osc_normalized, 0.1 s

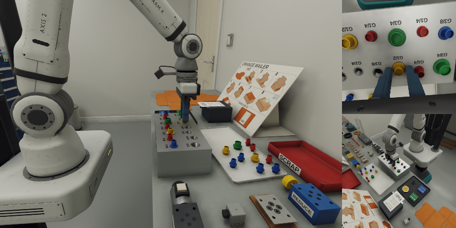R 445 93 903, -1 0 -100, -3 100 0, 24. Base. Camera 350 -456 1114, 8 94 -34, 100 -8 1

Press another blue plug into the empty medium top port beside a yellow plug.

[0.073, -0.067, 0.040, 0.000, 0.000, 0.000, 0.56, 0.000, 0.000, 0.000]
